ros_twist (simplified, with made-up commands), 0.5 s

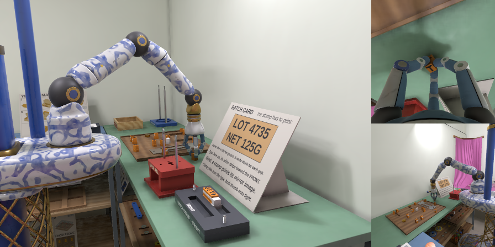R 565 139 30, 0 -1 -100, 68 -73 1, 14, tips 0 -17 146, 8 5 142, -15 12 146. Base. Camera 98 -1133 422, 31 93 -18, 95 -32 -3

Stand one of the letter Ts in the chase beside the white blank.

twist: {linear: {x: -0.003, y: -0.018, z: 0.120}, angular: {x: 0.00, y: -0.01, z: -0.05}}
gripper: {position: 0.000}
thumb: {thumb_x: 0.000, thumb_y: 0.000, thumb_z: 0.000}
index: {index_x: 0.000, index_y: 0.000, index_z: 0.000}
middle: {middle_x: -0.001, middle_y: -0.002, middle_z: 0.000}
cmd_vel: {linear: {x: 0.000, y: 0.000}, angular: {z: 0.000}}
